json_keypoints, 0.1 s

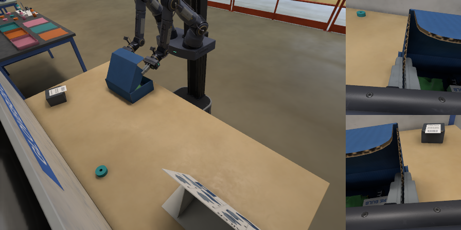R 601 -104 976, 95 3 -33, 2 -100 -3, 3. L 585 167 977, 94 8 -32, 9 -100 2, 3. Base. Camera 1187 1152 1675, -46 -54 -70, -72 69 -6
{"right": {"points": [487.5, -107.4, 1015.3, 600.7, -93.0, 976.5, 601.1, -115.6, 975.9]}, "left": {"points": [471.6, 157.4, 1015.3, 585.9, 155.5, 977.1, 583.9, 177.9, 976.6]}, "base": [0.0, 0.0, 0.000]}

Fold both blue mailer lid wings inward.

{"right": {"points": [478.8, -106.6, 996.2, 594.6, -95.1, 965.0, 594.6, -115.6, 964.4]}, "left": {"points": [462.5, 156.0, 995.8, 579.0, 156.3, 965.5, 577.1, 176.2, 964.9]}, "base": [-0.1, 0.0, 0.000]}
